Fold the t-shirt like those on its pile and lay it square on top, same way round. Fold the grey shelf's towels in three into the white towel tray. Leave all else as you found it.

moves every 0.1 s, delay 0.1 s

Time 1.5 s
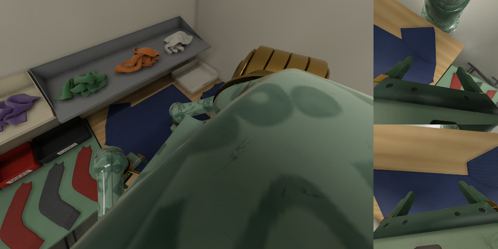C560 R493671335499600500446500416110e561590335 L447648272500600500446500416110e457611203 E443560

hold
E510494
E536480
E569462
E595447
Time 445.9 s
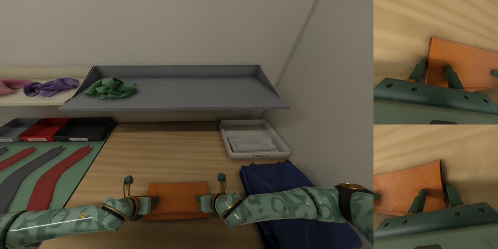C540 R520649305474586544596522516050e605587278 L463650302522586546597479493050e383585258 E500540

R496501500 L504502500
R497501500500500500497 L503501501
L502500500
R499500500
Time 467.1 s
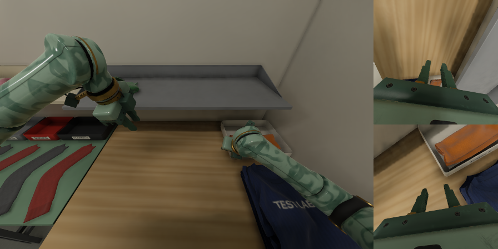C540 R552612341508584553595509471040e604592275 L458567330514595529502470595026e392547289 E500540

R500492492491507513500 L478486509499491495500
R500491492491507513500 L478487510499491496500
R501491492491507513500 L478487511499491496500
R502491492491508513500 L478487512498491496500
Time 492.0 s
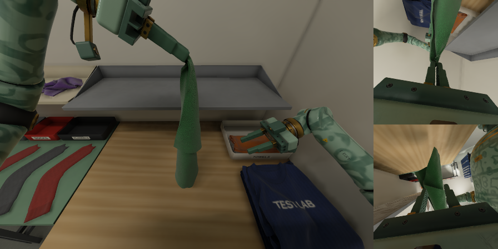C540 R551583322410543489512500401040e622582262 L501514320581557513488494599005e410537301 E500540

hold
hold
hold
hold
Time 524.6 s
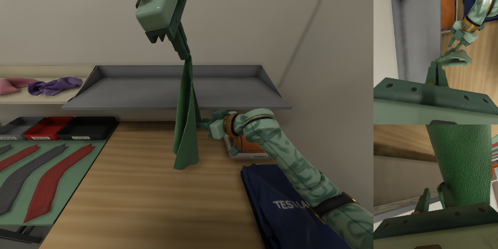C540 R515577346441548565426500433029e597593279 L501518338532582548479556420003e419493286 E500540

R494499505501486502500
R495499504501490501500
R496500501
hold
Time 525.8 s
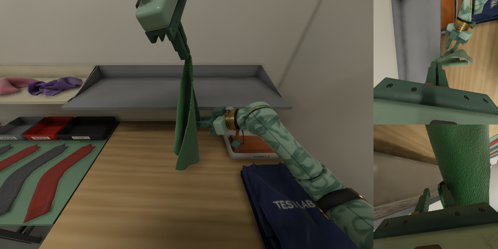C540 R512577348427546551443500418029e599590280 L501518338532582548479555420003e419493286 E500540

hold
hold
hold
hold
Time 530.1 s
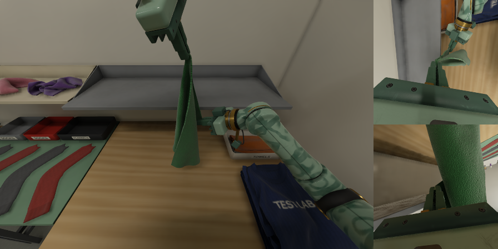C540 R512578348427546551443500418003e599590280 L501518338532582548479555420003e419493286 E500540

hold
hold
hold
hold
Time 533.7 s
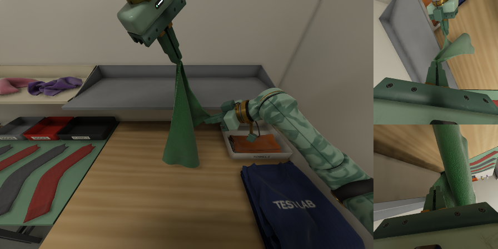C540 R521573345432558546447505415003e606581282 L495520337530584546438554443003e415497288 E500540

R508493496498498495500 L493503499504515509500
R507493496498498494500 L492503499504514509500
R507493496499498494500 L492502499504514508500
R507492497500498493500 L492502499504515508500
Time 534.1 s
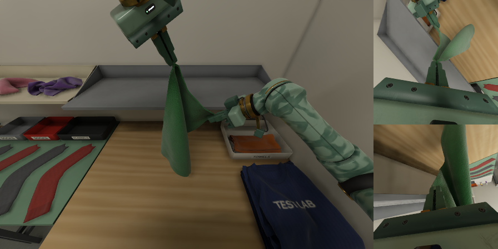C540 R524571343436564543449507414003e609575284 L492521337529585544421547461003e413500289 E500540

R506492497500498493500 L493503499504515508500
R506492497500498492500 L493502499505515508500
R506492496500498492500 L492502499505515508500
R506491496500497492500 L492502499504515508500
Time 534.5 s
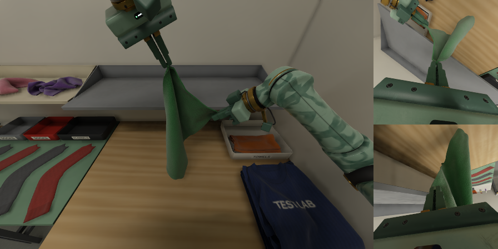C540 R527568342443571541453512413003e610569287 L489522337529585543409539484003e411503290 E500540

R505491496500497493500 L492502498504514508500
R504491497500498493500 L492503499504514508500
R504491497499498493500 L492503499504515508500
R503490497500498492500 L492502499504515508500
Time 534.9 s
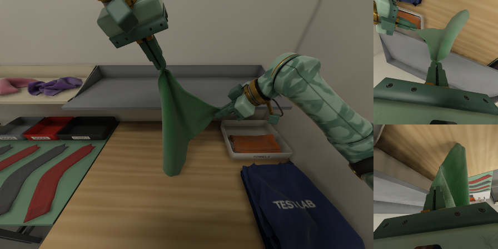C540 R529564341449577539457517411003e610562289 L485524337528586542404528506003e408506290 E500540

R502489497501498492500 L493502499504515508500
R502489497501498492500 L493502498504515507500
R502489497501497492500 L492503498504515507500
R501489497501497492500 L492503499504515508500
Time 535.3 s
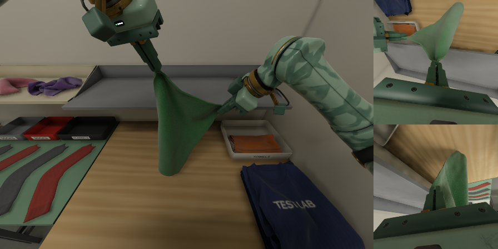C540 R530560340457582538462523410003e609554292 L482525336527587541406516529003e407509291 E500540

R501488498502497492500 L493502499504515508500
R501488498502497491500 L493502499504515508500
R500487497502497491500e491483507 L492502499504515508500
R500487497502497492500 L492502499504515507500
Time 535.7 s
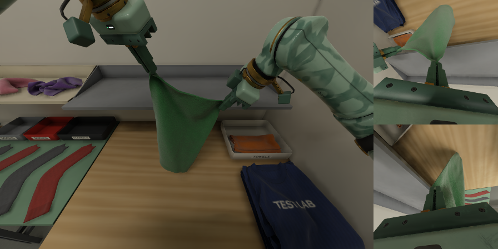C540 R530555339466586539470529409003e607547295 L479526336526588540414503550003e405511291 E500540

R500487498501497492500 L492503499504515507500
R500487498501497492500 L493503499504515507500
R500486498502497491500 L492502499504515508500
R500486498502497491500 L492502499504515508500
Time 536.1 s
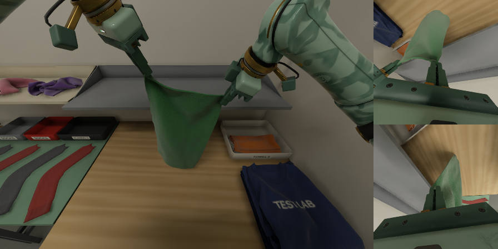C540 R531550339475589539477534409003e603539297 L475528336526588540427491568003e403515291 E500540

R499485498502497491500 L492503498505515508500
R499485498503497491500 L492503498505515507500e497510502
R497485498503496491500 L491503499505515507500e496512502
R496484498503496491500 L491503499505515507500
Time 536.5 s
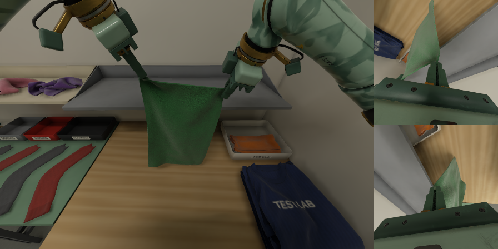C540 R530544338485590542487540409003e600530298 L472529335525588540446478582003e401518292 E500540

R496483498503497491500 L491503499505515508500
R495483498503497491500 L491503499505515508500
R495483498503496491500 L492502499505515508500
R495484499502496492500 L492503499504514507500
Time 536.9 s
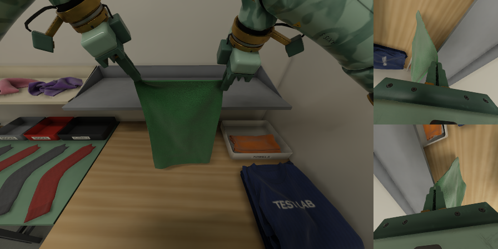C540 R528537337495589545497545411003e595521299 L468531335524588541469467589003e399522292 E500540

R495486499502497493500 L493502499504511506500
R496490499502498495500 L495501499503507504500
L497500499501504503500
R501498499 L499500499
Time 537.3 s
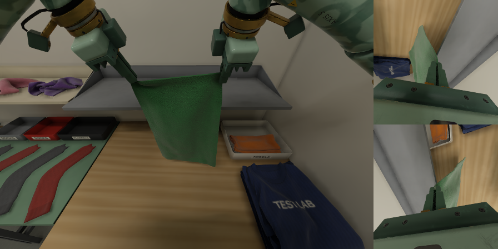C540 R526532337501588547505547412003e590514298 L466532335524588541485461591003e398525292 E500540

hold
hold
hold
hold
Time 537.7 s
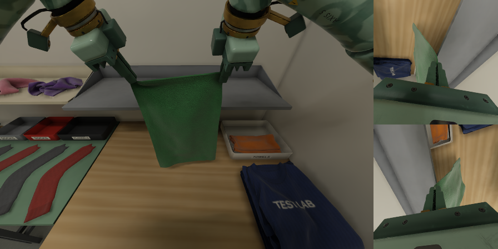C540 R526532337501588547505547412003e590514298 L466532335523588541486461591003e397525291 E500540

hold
hold
hold
hold
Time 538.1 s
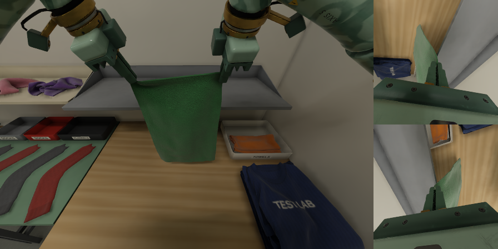C540 R526532337501588547505547412003e590514298 L466532335523588541486461591003e397525291 E500540

hold
hold
hold
hold
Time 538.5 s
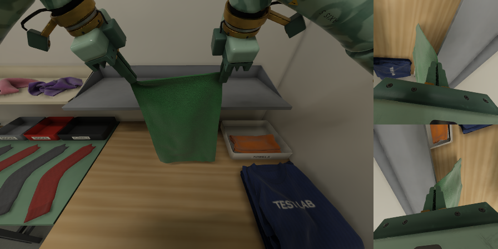C540 R526532337501588547505547412003e590514298 L466532335523588541486461591003e397525291 E500540

hold
hold
hold
hold
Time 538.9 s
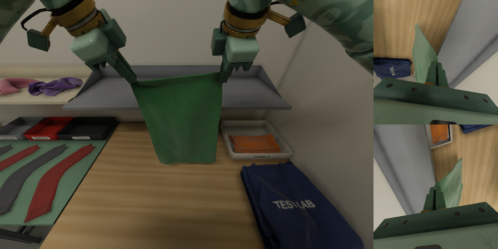C540 R526532337501588547505547412003e590514298 L466532335523588541486461591003e397525291 E500540

hold
hold
hold
hold
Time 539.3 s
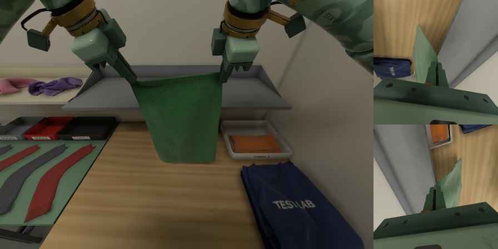C540 R526532337501588547505547412003e590514298 L466532335523588541486461591003e397525291 E500540

hold
hold
hold
hold
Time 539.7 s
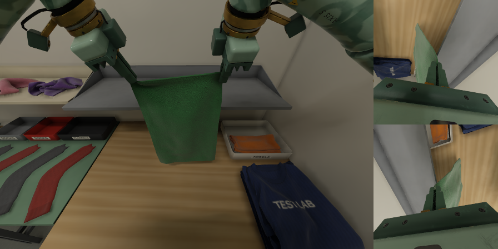C540 R526532337501588547505547412003e590514298 L466532335523588541486461591003e397525291 E500540

hold
hold
hold
hold
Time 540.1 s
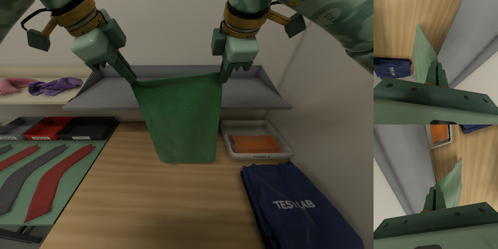C540 R526532337501588547505547412003e590514298 L466532335523588541486461591003e397525291 E500540

hold
R499504510e494510506 L498501510502502501500
R497511521 L497503521504505502500
R497520527 L497508526506507503500
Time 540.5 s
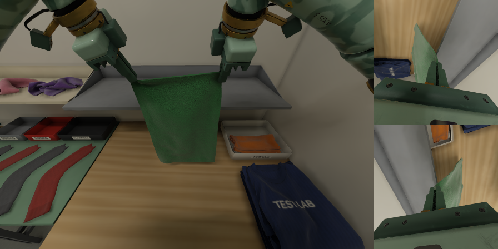C540 R526533340501588547505547412003e589515299 L465532338523588542488460591003e398525292 E500540

R498525525 L498514525507507503500
R498533517 L499525518505505502500
R499538510e499535507 L499534510e500533503
R500537501499500500500e503531504 L500536500499500500500
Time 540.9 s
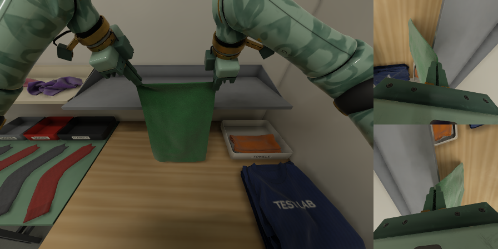C540 R525545349501588547505547412003e586526303 L464540347524585546497453588003e400535295 E500540

R501533491497500500500e505522501 L500533489497500500500
R501528476496500500500 L500528474495500501500
R501524465494500499500 L501524463494500500500
R502525464493500499500 L501525461493500500500
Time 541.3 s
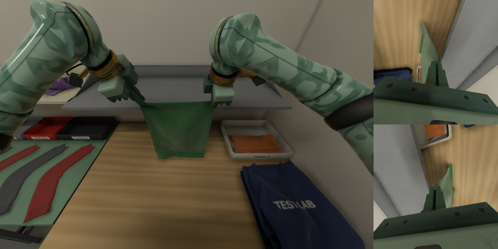C540 R525558345501590544505544410003e589536304 L464553342524587543497456590003e397545293 E500540

R501528468492500500500 L500528466492500500500
R501532471491500500500 L500532471491500500500
R501533472491500500500e505514498 L501533472491500500500
R501533472491500499500e504517499 L501533472491500500500e494517492
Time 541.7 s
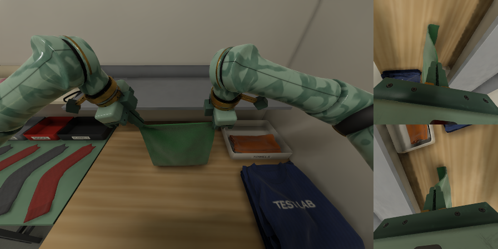C540 R525572330502594533505533406003e593538302 L465567327525591533496467594003e391548288 E500540

R501533471491500499500e502518499 L501534472491500500500
R501533472492501500500 L500534472492500500500
R501531473492501500500 L500532472493501500500
R501531471493500500500 L501531471493501500500
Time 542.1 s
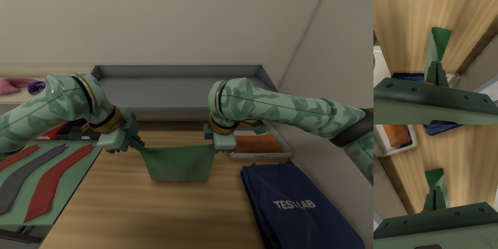C540 R526584320503597523504523403003e595546301 L465580316525594523496477597003e388555284 E500540

R501531471493500500500 L501531471493500500500
R501532471493500500500 L501532471493500500500
R501531472493500500500e501523495 L500531472493500500500
R501531471493500500500e501526493 L500531471493500500500
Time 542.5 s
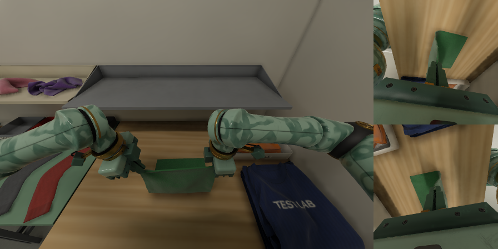C540 R526598308503599513504513401003e596554300 L466593304526596513496487599003e385562279 E500540

R501531471493500500500e501526492 L501530471493500500500
R501530470493500500500e501525492 L501530472493500500500
R501530470492500500500e501525491 L501530472492500500500
R501530471492501499500e501525490 L500530472492500500500
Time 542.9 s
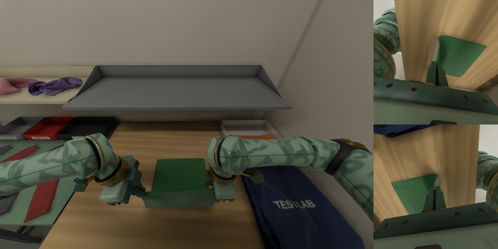C540 R527612295503600503504503400003e597565297 L466607292526597504496497600003e384570274 E500540

R501529472492501499500 L500529472492500500500
R501523476494500500500 L500523477494500500500
R501516484496500500500 L500516484495500500500
R501508492497500500500 L500507492
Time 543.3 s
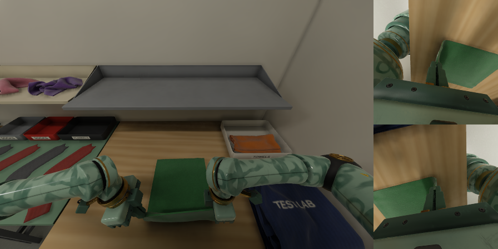C540 R527624283504600492503491400003e597575293 L467620280526596492496509600003e383577267 E500540

L500502498
hold
hold
hold
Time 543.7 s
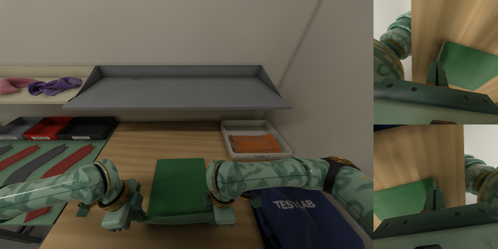C540 R527626282504599490503489401003e597577292 L467621279526596491496510599003e383578266 E500540

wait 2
R500500499
hold
R500500500 L500500501
R500500505498500500500 L499500506498500500500
R500500511495500500500 L499500513495500500500e504501505
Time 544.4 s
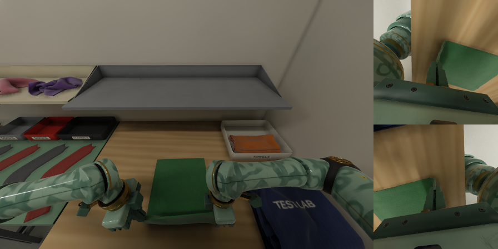C540 R527626282504599489503489401003e597577292 L467621280526596491496511599003e383578266 E500540

R500502516493500500500 L499502519492500500500
R499504519491500500500 L499504522491500500500
R499505519491501500500 L498506523491500500500
R499505518491501500500 L498507522491500500500
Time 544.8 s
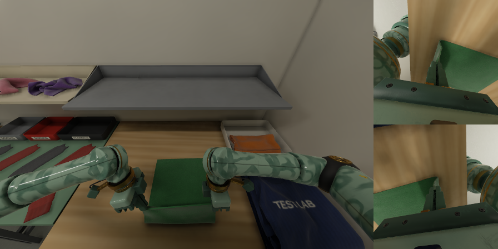C540 R527627288504598480503480402003e596576292 L466622287526595481496521598003e385578270 E500540

R499507517490500500500 L499509521490500500500
R500510516489500499500 L499512520490500500500
R500513515489501499500 L499515519489500500500
R500515514489501500500e486510501 L499517518489500500500
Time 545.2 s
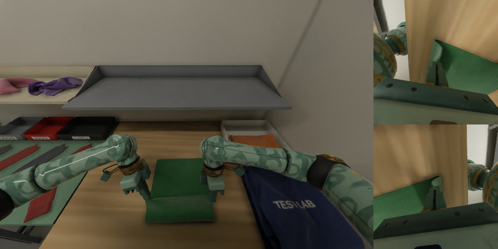C540 R526631297505593463502463407003e593577293 L466627297527590465496537593003e390579275 E500540

R500515513489500500500 L499518516490500500500
R500516511490500500500 L499519514490500500500
R499516510491500499500 L499520513491500500500
R499516509492500499500 L499521512492500500500
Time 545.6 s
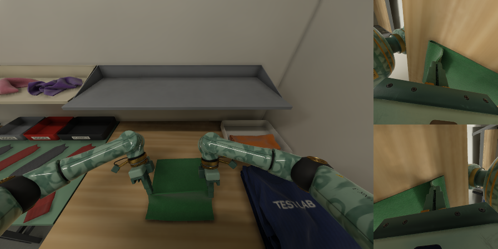C540 R526638302505585448502448414003e586580294 L465635304528582451497552585003e398582280 E500540

R500517508492501500500 L499522511492500500500
R500517507492501500500 L499522510492500500500
R500514506494500500500 L499518507494500500500
R500509503496500500500 L499513504496500500500
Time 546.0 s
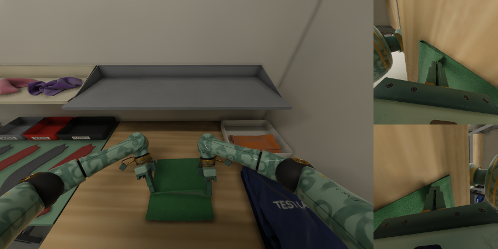C540 R525645306505578438501438422003e578583295 L465645308528575441497562578003e406585284 E500540

R500504501
L500502500
hold
hold
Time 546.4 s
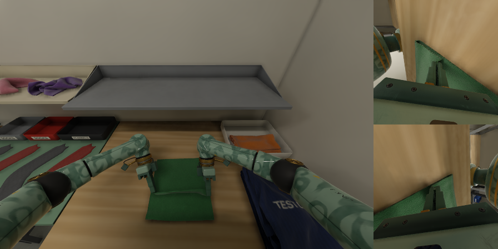C540 R525647306505577436501436423003e575584295 L465647309528574439497564577002e410586285 E500540

R500500505499500499500 L499499504499500500500
R500500511498500499500 L499499508498500500500
R500500515497500500500 L499500509498500500500
R500500514 L499500508498500500500
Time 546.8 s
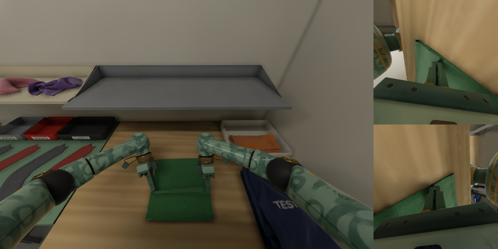C540 R525647310505575435500434425003e572583296 L464647311529573438497566575002e412586287 E500540

R500500508499500500500 L499500505
hold
hold
hold
